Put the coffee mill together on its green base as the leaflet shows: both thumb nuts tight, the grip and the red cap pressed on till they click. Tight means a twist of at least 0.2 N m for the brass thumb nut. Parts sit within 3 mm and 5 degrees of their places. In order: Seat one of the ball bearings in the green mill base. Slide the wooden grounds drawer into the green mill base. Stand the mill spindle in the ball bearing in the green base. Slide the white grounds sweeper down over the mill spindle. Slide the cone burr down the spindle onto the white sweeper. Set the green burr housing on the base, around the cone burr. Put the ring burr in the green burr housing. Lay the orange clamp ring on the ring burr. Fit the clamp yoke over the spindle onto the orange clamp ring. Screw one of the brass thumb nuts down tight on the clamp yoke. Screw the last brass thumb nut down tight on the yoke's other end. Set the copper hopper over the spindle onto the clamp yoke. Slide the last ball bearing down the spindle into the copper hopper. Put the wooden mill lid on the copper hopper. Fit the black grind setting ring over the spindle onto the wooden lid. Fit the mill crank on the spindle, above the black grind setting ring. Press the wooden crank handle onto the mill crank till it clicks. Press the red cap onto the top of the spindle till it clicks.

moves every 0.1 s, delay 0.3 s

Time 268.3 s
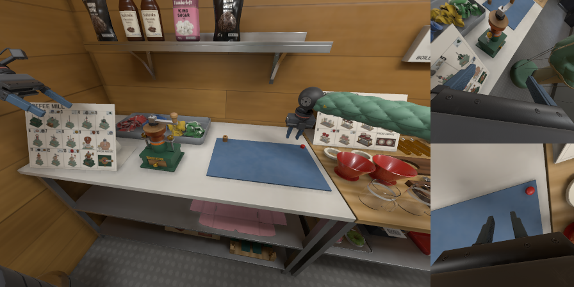C535 R606603409503599517598501481035e674545295 L370544361569572505523484404110e308552243

R524508504
R512503502
R506500500
R503499499
hold
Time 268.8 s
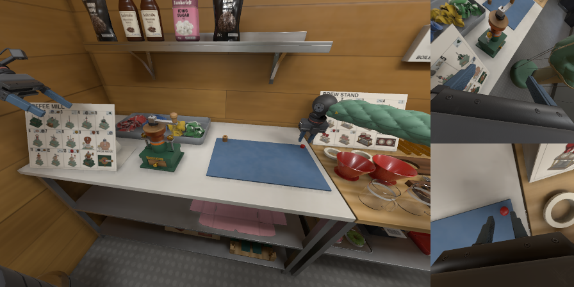C535 R620608412504599517598500480035e677548291 L370544361569572505523484404110e308552243

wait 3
R500499499
hold
R500499499
R500499499
hold
hold
R501504500
R501509500
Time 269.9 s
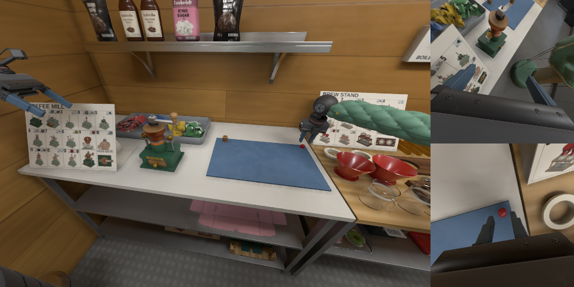C535 R620608412504599517598500480035e677549291 L370544361569572505523484404110e308552243

R501515501e497505505
R500517501e497506505
R500513500e497505505
R501506499
R501501500
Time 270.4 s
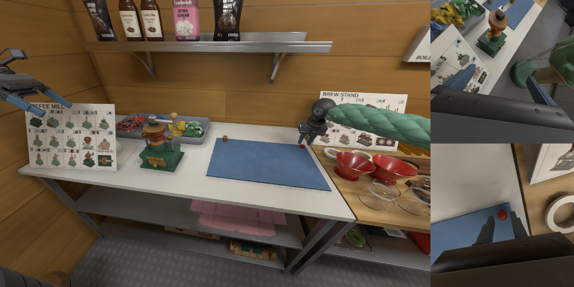C535 R620614413504598517598500480035e677550291 L370545361569572505523484404110e308552243

hold
R500499499501500501475
hold
R501499499500500500500
hold
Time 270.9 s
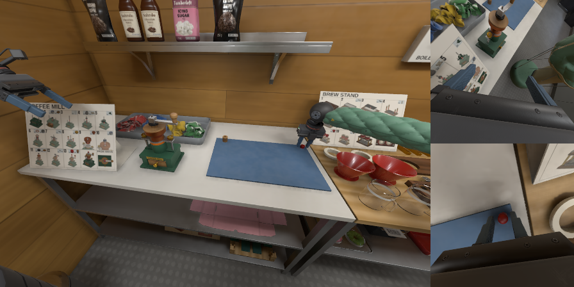C535 R620616413503598517598500480035e677551291 L370545361569572505523484404110e308552243

hold
hold
R500492499
R497486498
R485479496
R472476495
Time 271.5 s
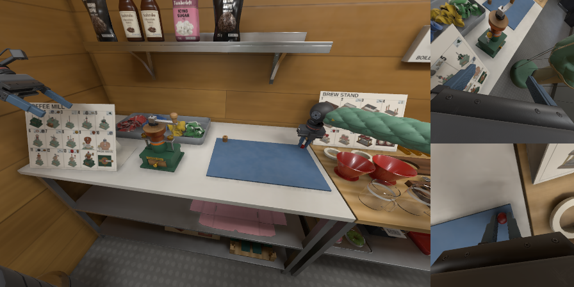C535 R620616413504598517598500480020e677551292 L370545361569572505523484404110e308552243

R460476494
R454478493500499500500
R450478492e484490522
R451479492e483488522
R451479492e480489525
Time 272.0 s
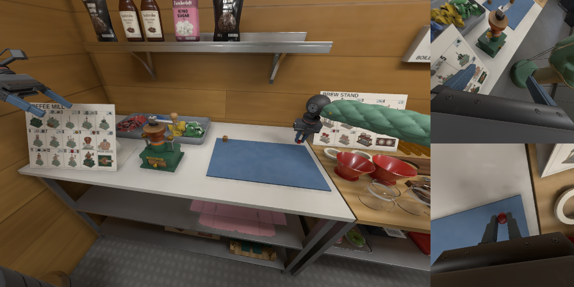C535 R607606411504598517598500480020e673546296 L370545361569572505523484404110e308552243

R450479492e479489525
R450479492
R449479492
R450478492500499500500
R451480492
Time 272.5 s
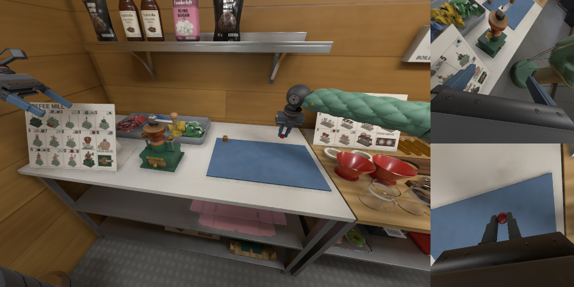C535 R580595407504598517598500480020e664539307 L370544361569572505523484404110e309552243

R450479492
R450478492500500501500e469485526
R450478492
R450478492
R451479492500499500500
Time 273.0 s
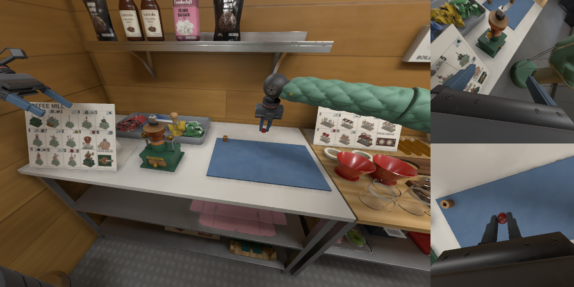C535 R553584403504598517598500481020e651532319 L371544361569572505523484404110e309552243

R451479492
R450479492
R451479492
R449478491e458485521
R451478492e458486519
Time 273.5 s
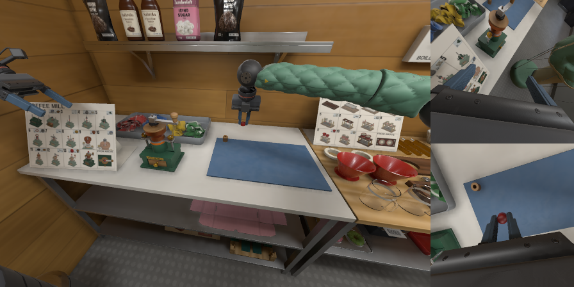C535 R526573399503598517598500482020e634525330 L371545361569572505523484404110e309552243

R451479492500499501500e456487518
R450479492
R451479492
R451479491
R450478491501499500500
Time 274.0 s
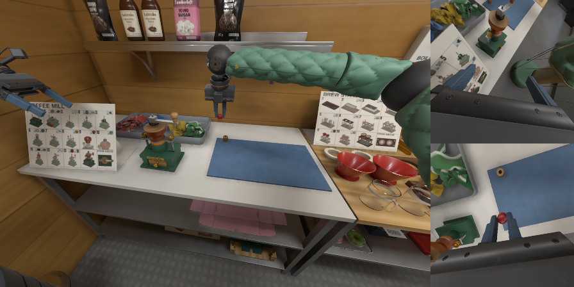C535 R499562394503599517599500483020e613516338 L371544361569572505523484404110e309552243

R450478492
R450480492
R451483492
R450489491
R449497491
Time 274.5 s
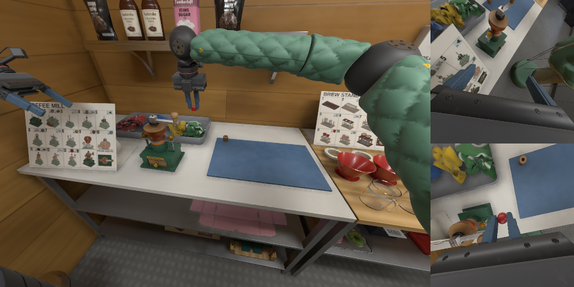C535 R473552390503598517599500484020e589509343 L371544361569572505523484404110e309552243

R448506492
R451511493
R465509494500499501500e461505503
R478505495
R490502497
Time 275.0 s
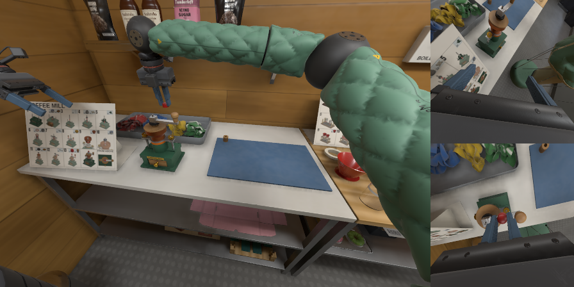C535 R445551386503598517599500484020e564508345 L372544361569572505523484404110e310552244

R496502498
R499502498
hold
R501500499
R501499499
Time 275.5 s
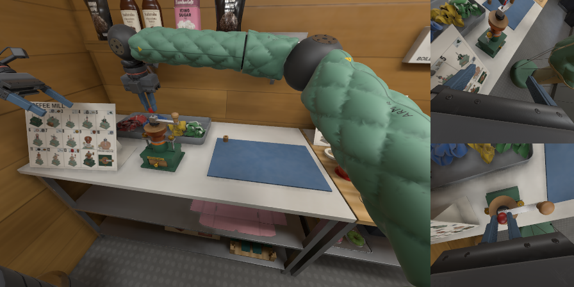C535 R436554385502599517599500484020e558509346 L372545361569572505523484404110e310552244

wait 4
R501498498
hold
hold
hold
R502500498
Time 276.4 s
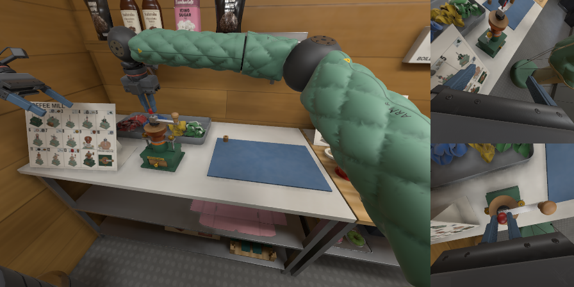C535 R436555384502599517599500484020e559509346 L372545361569572505523484404110e310552243

R502502498
R501505498
R501508498501500499500
R501509498
R501508498500500500500
R501506499
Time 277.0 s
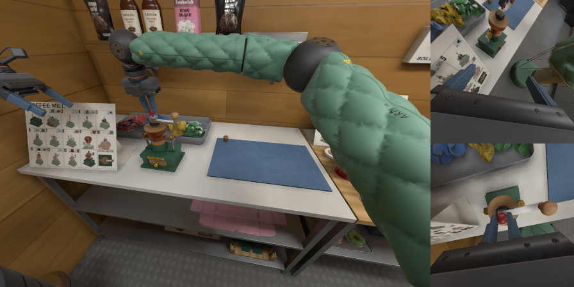C535 R437557384503598517599500484020e559510346 L372545361569572505523484404110e310552243

R501506499
hold
hold
hold
R501504500
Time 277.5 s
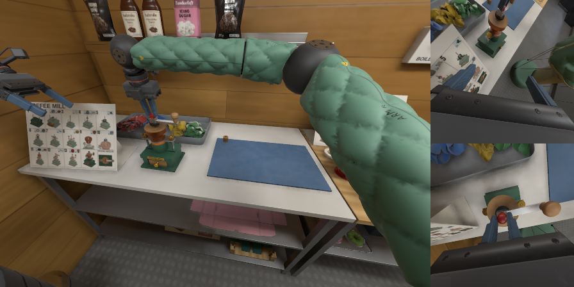C535 R436559384503598518599500484020e559511347 L372545361569572505523484404110e310552244

R501500500
R501497499
R501495498
R501494498
hold
hold
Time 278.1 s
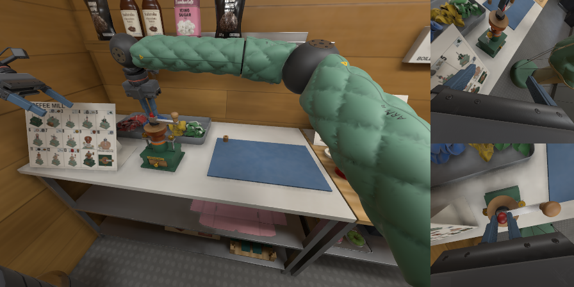C535 R436558384503598517599500484020e559510346 L372545361569572504523484404110e310552244

hold
hold
R500498499500500499500
hold
R499498499500501498500
R498499499500501498500
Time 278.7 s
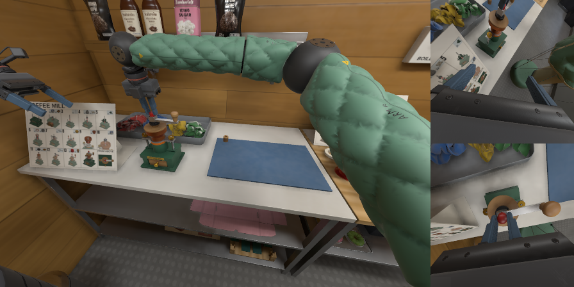C535 R436558384503598517599499484020e558510346 L372545361569572505523484404110e310552243

R499500499500501498500
R500500499500500499515
hold
hold
hold
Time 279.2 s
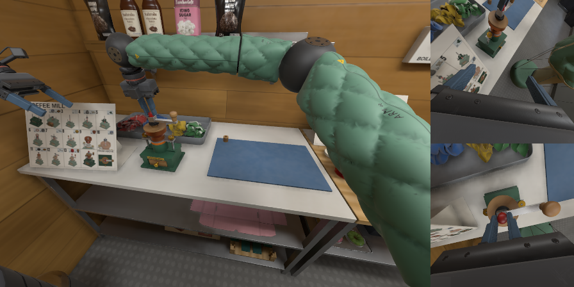C535 R436558384506598517599497483020e556510346 L372545361569572505523484404110e310552243

R501498498
R501492497
R501485495
R504477486
R508470476500500501540
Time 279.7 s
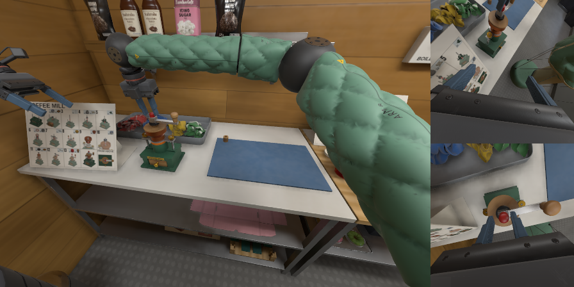C535 R436556384506598517599497483035e556509345 L372545361569572505523484404110e310552243

R513468467500500502540
R515471462500500502540
R512479469500499502540
R508486479500499501536
R505492489
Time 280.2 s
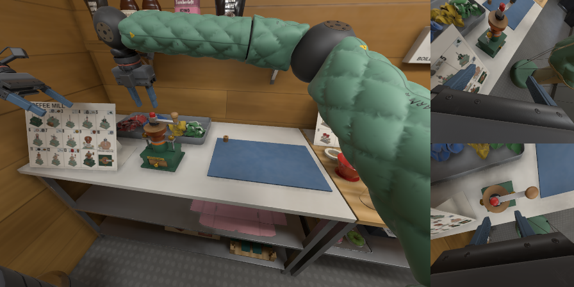C535 R440544371504598517599499484074e563501343 L372544361569572505523484404110e310552244

R502496494
hold
R501498498
hold
hold
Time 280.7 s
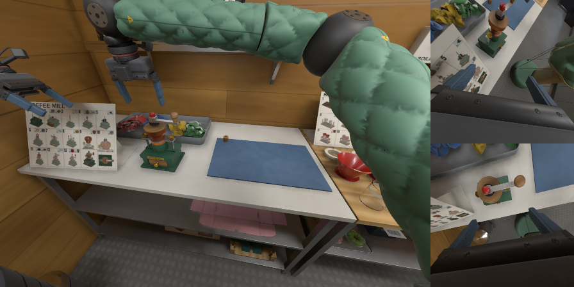C535 R442540366503598517599500485110e566499342 L372545361569572505523484404110e310552244

hold
hold
hold
hold
hold
